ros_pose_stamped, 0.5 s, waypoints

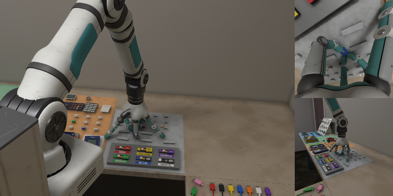R 586 24 1, -1 0 -100, 86 51 -1, 20, tips 0 -18 133, 109 -35 133, 11 15 133, -10 14 133, -107 -35 134. Base. Camera -356 -451 822, 77 35 -53, 44 -90 4
pose: {position: {x: 0.5858, y: 0.0243, z: 0.0008}, orientation: {x: -0.493, y: -0.870, z: 0.002, w: 0.002}}
gripper: {position: 0.0200}
thumb: {thumb_x: 0.0000, thumb_y: -0.0180, thumb_z: 0.1329}
index: {index_x: 0.1089, index_y: -0.0353, index_z: 0.1328}
middle: {middle_x: 0.0108, middle_y: 0.0145, middle_z: 0.1333}
ring: {ring_x: -0.0105, ring_y: 0.0145, ring_z: 0.1334}
little: {little_x: -0.1074, little_y: -0.0350, little_z: 0.1341}
base: {forward: 0.0000, left: 0.0000, turn_left: 0.000}

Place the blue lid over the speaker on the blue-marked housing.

pose: {position: {x: 0.5851, y: 0.0241, z: 0.0072}, orientation: {x: -0.493, y: -0.870, z: 0.002, w: 0.002}}
gripper: {position: 0.0168}
thumb: {thumb_x: 0.0000, thumb_y: -0.0166, thumb_z: 0.1319}
index: {index_x: 0.1065, index_y: -0.0349, index_z: 0.1343}
middle: {middle_x: 0.0098, middle_y: 0.0134, middle_z: 0.1321}
ring: {ring_x: -0.0098, ring_y: 0.0130, ring_z: 0.1322}
little: {little_x: -0.1095, little_y: -0.0355, little_z: 0.1321}
base: {forward: 0.0000, left: -0.0001, turn_left: 0.000}
